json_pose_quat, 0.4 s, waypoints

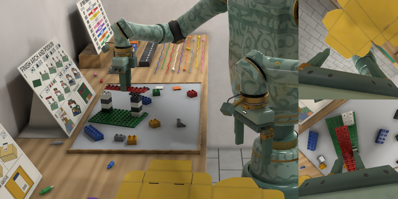R 426 -350 138, 2 0 -100, -68 -73 -2, 31. L 318 320 168, 0 0 -100, -1 -100 0, 110. Base. Camera 905 1207 736, -32 -87 -37, -93 36 -6
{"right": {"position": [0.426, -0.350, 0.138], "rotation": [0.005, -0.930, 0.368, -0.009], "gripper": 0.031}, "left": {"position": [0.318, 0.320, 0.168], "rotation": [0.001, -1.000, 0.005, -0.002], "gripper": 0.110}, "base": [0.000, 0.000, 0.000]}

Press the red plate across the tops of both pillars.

{"right": {"position": [0.434, -0.387, 0.124], "rotation": [0.003, -0.924, 0.382, -0.009], "gripper": 0.000}}
